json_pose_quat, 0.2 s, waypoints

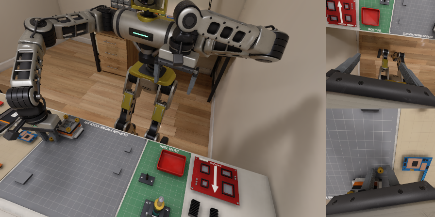R 566 -143 16, 0 0 -100, 35 -94 0, 32. L 318 231 260, 0 0 -100, -1 -100 0, 110. Base. Camera 747 325 571, -69 -18 -70, -37 92 13
{"right": {"position": [0.566, -0.143, 0.016], "rotation": [0.001, 0.984, 0.177, 0.000], "gripper": 0.032}, "left": {"position": [0.318, 0.231, 0.260], "rotation": [0.001, 1.000, -0.004, 0.000], "gripper": 0.110}, "base": [0.000, 0.000, 0.000]}

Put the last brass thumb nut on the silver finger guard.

{"right": {"position": [0.567, -0.143, 0.023], "gripper": 0.008}, "left": {"rotation": [0.000, 1.000, 0.000, 0.000]}, "base": [0.000, 0.000, 0.001]}
